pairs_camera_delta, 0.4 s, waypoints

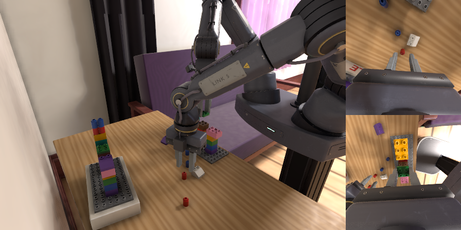R 112 -12 735, 1 91 42, 78 -27 56, 31. L 38 154 620, 1 91 42, 85 22 -49, 33. Base. Camera 455, -1 -91 -42

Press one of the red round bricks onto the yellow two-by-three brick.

R: position x=+1 y=+24 z=+11 rotation rx=-0.3 ry=+0.4 rz=+0.2 grip=-31 | L: position x=+0 y=+0 z=+0 | base forward=+0 left=+0 turn_left=+0.0
